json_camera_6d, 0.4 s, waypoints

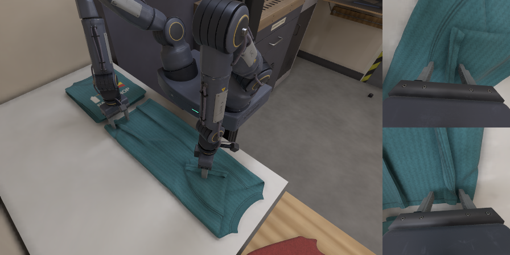R -320 -26 1002, 0 66 75, -68 54 -48, 62. L 56 151 843, 0 66 75, -22 73 -65, 62. Base. Camera 756, 0 -66 -75
{"right": {"position": [-0.320, -0.026, 1.002], "rotation": [0.729, 0.513, -0.453, -0.685, 0.545, -0.484], "gripper": 0.062}, "left": {"position": [0.056, 0.151, 0.843], "rotation": [0.976, 0.167, -0.142, -0.219, 0.729, -0.649], "gripper": 0.062}, "base": [0.000, 0.000, 0.000]}

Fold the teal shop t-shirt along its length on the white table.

{"right": {"position": [-0.287, -0.058, 1.017], "rotation": [0.720, 0.520, -0.459, -0.694, 0.539, -0.478], "gripper": 0.062}, "left": {"position": [0.064, 0.102, 0.875], "rotation": [0.982, 0.143, -0.122, -0.188, 0.733, -0.653], "gripper": 0.062}, "base": [0.000, 0.000, 0.000]}
